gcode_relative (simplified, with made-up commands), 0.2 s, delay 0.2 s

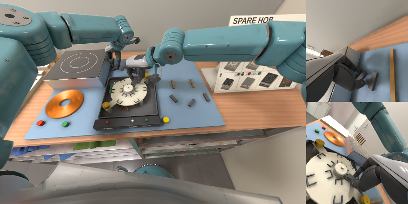R 494 134 79, 8 21 -98, 34 92 22, 3, tips 15 33 124, 16 57 126, 6 45 62. L 637 289 31, -18 10 -98, -48 -88 0, 11, tips 15 -28 124, 15 -65 126, 6 -43 74. Base. Camera 168 9 391, 57 7 -82, 13 -99 0

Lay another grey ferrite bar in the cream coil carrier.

T1 G91 G1 X1.0 Y1.3 Z-2.1 A-5.9 B2.1 C-0.1 S0.1
T1 M100 (thumb) 0.8 1.8 -0.6
T2 G91 G1 X0.0 Y0.0 Z0.0 A0.0 B0.0 C0.0 S0.0
T2 M100 (thumb) 0.1 -2.8 0.0
T2 M100 (index) 1.2 4.9 0.2
